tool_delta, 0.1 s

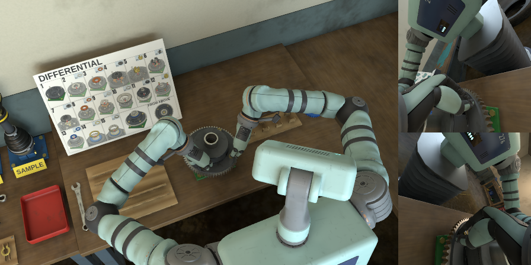R 104 1086 590, -16 98 7, -40 0 -92, 0, tips 12 31 104, 14 47 105, 5 37 63. L -6 1085 537, 7 99 15, -92 0 40, 0, tips 18 -34 103, 14 -47 105, 6 -36 63. Base. Camera 1180, -1 85 52, 100 1 0

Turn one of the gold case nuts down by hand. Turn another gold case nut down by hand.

R496516501500500500500t501499500i499502501m500500500 L499521500500500500501t493505501i500500501m500500500 B500500500
